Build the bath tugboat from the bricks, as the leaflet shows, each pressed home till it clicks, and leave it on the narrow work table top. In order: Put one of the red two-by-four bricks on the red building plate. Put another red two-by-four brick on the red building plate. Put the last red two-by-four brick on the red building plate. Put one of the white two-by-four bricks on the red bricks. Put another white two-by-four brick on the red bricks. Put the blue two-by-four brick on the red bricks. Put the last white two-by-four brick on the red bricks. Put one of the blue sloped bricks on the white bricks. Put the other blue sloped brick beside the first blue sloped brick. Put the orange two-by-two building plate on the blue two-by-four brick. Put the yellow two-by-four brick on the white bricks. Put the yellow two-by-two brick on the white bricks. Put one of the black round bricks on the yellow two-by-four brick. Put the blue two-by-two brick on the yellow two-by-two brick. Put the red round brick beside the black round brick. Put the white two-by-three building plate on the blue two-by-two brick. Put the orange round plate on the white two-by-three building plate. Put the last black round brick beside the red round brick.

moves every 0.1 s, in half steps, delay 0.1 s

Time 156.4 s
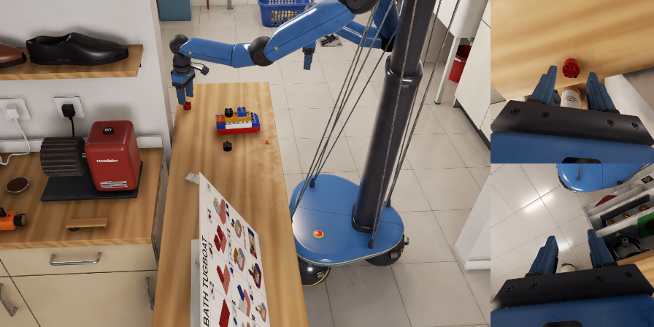C541 R566742684500600500477500403050e641702665 L441746627500600500460500409049e514678596

hold
L500508500
L500516500
L501522502498500501500
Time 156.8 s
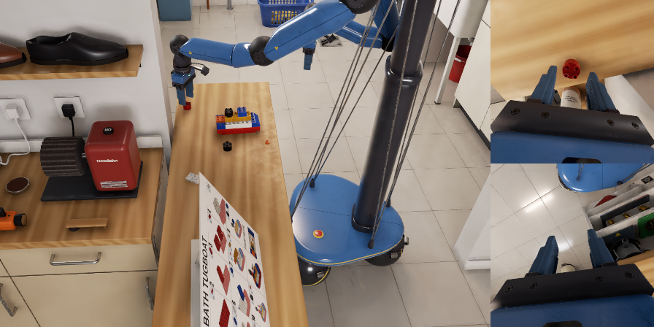C541 R566742684500600500477500403050e641701665 L441747627500600500460500409049e514677596

L501526502
L501524502
L500520500501500502460
L500512500501500502460
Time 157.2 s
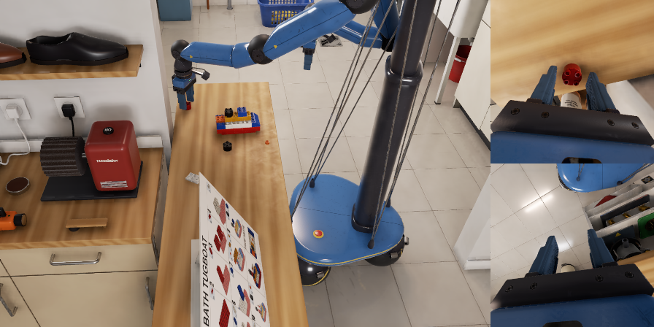C541 R566742684500600500477500403050e641701665 L441753627500600500460500409049e513676597

L502506499500500500460
hold
L500500500500500500460
hold
